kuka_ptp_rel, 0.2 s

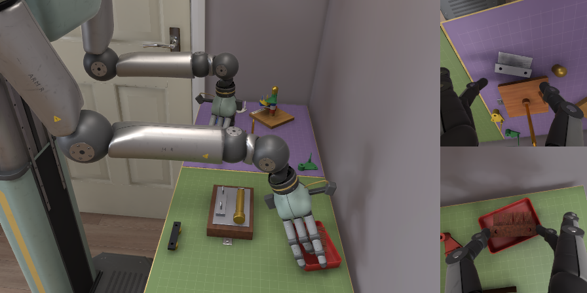R joints 12 -8 -13 75 25 -57 82, 633 -135 60, 48 -4 -87, -7 -100 1, 77, tips 0 -50 145, 23 89 140, 0 45 146, -23 78 145. L joints -10 -4 11 105 -26 -94 -92, 404 258 60, 3 0 -100, 28 96 1, 92, tips 0 56 145, 23 -102 129, 0 -54 147, -23 -102 129. Torso joints 924. Base. Camera 465 -706 666, -7 83 -56, 99 10 3

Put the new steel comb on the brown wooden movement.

R: PTP_REL {A1 3.35, A2 -0.46, A3 0.72, A4 -4.11, A5 0.19, A6 -3.86, A7 -0.26}
R: GRIP(62.7)
L: PTP_REL {A1 -1.08, A2 1.80, A3 -1.51, A4 -2.54, A5 0.32, A6 3.62, A7 1.56}
L: GRIP(92.8)
